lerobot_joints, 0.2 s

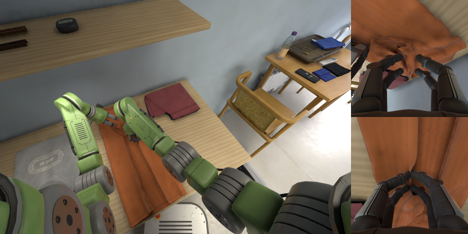R joints -45 36 18 42 143 113 66, 488 208 30, 3 3 -100, -53 85 1, 0, tips 18 -2 146, 18 8 147, -18 9 148, -18 -7 148. L joints 27 2 39 75 156 126 -3, 555 346 92, 36 -21 -91, 47 88 -2, 26, tips 18 21 146, 18 -21 146, -18 -21 147, -18 21 147. Torso joints 692. Base. Head 0 54. Camera 106 2 748, 58 0 -81, 0 -100 0
{"right_j1.pos": -44.8, "right_j2.pos": 35.7, "right_j3.pos": 17.5, "right_j4.pos": 42.3, "right_j5.pos": 142.9, "right_j6.pos": 113.4, "right_j7.pos": 65.8, "right_grip.pos": 0, "right_thumb_x.pos": 18.2, "right_thumb_y.pos": -1.9, "right_thumb_z.pos": 145.8, "right_index_x.pos": 18.4, "right_index_y.pos": 8.2, "right_index_z.pos": 147.5, "right_middle_x.pos": -18.4, "right_middle_y.pos": 9.0, "right_middle_z.pos": 148.2, "right_ring_x.pos": -18.4, "right_ring_y.pos": -6.6, "right_ring_z.pos": 148.4, "left_j1.pos": 27.4, "left_j2.pos": 1.5, "left_j3.pos": 38.6, "left_j4.pos": 75.3, "left_j5.pos": 156.5, "left_j6.pos": 125.7, "left_j7.pos": -3.0, "left_grip.pos": 20, "left_thumb_x.pos": 18.1, "left_thumb_y.pos": 20.5, "left_thumb_z.pos": 146.5, "left_index_x.pos": 18.4, "left_index_y.pos": -21.2, "left_index_z.pos": 146.3, "left_middle_x.pos": -18.4, "left_middle_y.pos": -21.2, "left_middle_z.pos": 146.8, "left_ring_x.pos": -18.4, "left_ring_y.pos": 20.9, "left_ring_z.pos": 146.6, "t1.pos": 691.6, "forward.pos": 0.0, "left.pos": 0.0, "turn_left.pos": 0.0, "pan.pos": -0.1, "tilt.pos": 54.4}

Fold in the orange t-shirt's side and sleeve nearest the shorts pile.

{"right_j1.pos": -45.0, "right_j2.pos": 35.7, "right_j3.pos": 17.5, "right_j4.pos": 42.3, "right_j5.pos": 142.9, "right_j6.pos": 113.4, "right_j7.pos": 66.0, "right_grip.pos": 0, "right_thumb_x.pos": 18.3, "right_thumb_y.pos": 30.9, "right_thumb_z.pos": 120.9, "right_index_x.pos": 18.4, "right_index_y.pos": -41.0, "right_index_z.pos": 106.0, "right_middle_x.pos": -18.4, "right_middle_y.pos": -40.9, "right_middle_z.pos": 105.6, "right_ring_x.pos": -18.4, "right_ring_y.pos": 44.8, "right_ring_z.pos": 102.9, "left_j1.pos": 27.4, "left_j2.pos": 0.3, "left_j3.pos": 38.4, "left_j4.pos": 76.8, "left_j5.pos": 157.6, "left_j6.pos": 124.3, "left_j7.pos": -2.5, "left_grip.pos": 20, "left_thumb_x.pos": 18.1, "left_thumb_y.pos": 20.1, "left_thumb_z.pos": 146.4, "left_index_x.pos": 18.4, "left_index_y.pos": -21.4, "left_index_z.pos": 146.3, "left_middle_x.pos": -18.4, "left_middle_y.pos": -21.4, "left_middle_z.pos": 146.7, "left_ring_x.pos": -18.4, "left_ring_y.pos": 21.0, "left_ring_z.pos": 146.5, "t1.pos": 691.7, "forward.pos": -0.1, "left.pos": 0.0, "turn_left.pos": 0.0, "pan.pos": -0.1, "tilt.pos": 54.4}
